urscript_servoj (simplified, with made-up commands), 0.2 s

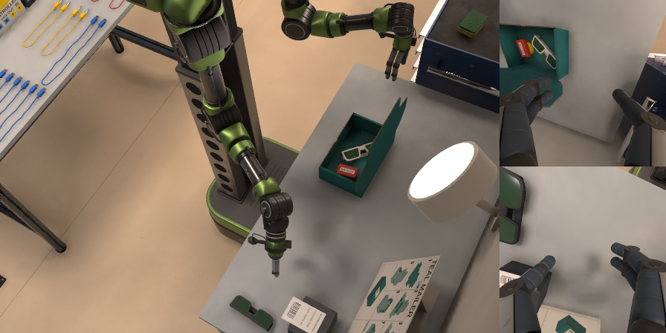R joints 31 -8 96 -27 -56 -139, 388 -464 106, -2 -3 -100, -43 90 -2, 83, tips 0 -50 145, 12 49 147, -12 50 147. L joints 12 -2 114 -21 -103 -108, 443 290 230, 5 -31 -95, 3 95 -31, 90, tips 0 54 146, 12 -53 146, -12 -53 147. Torso joints 807. Base. Camera 821 -954 1832, -34 37 -86, 85 51 -12
right: servoj([0.5493, -0.1326, 1.6824, -0.4782, -0.9853, -2.4197])
right: rq_move(88)
right: set_thumb([0.000, -0.050, 0.145])
right: set_index([0.012, 0.049, 0.147])
right: set_middle([-0.012, 0.050, 0.147])
left: servoj([0.2020, -0.0401, 1.9888, -0.3722, -1.7925, -1.8812])
left: rq_move(73)
left: set_thumb([0.000, 0.054, 0.146])
left: set_index([0.012, -0.053, 0.146])
left: set_middle([-0.012, -0.053, 0.147])
set_torso([0.807])
set_base([0.000, 0.000, 0.0000])

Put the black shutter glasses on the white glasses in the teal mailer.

right: servoj([0.6756, 0.0481, 1.4496, -0.5452, -0.9811, -2.2667])
right: rq_move(87)
right: set_index([0.012, 0.050, 0.147])
left: servoj([0.2183, -0.0229, 1.9723, -0.3637, -1.8083, -1.9011])
left: rq_move(72)
left: set_thumb([0.000, 0.055, 0.146])
left: set_middle([-0.012, -0.054, 0.147])
set_base([0.000, 0.000, -0.0004])
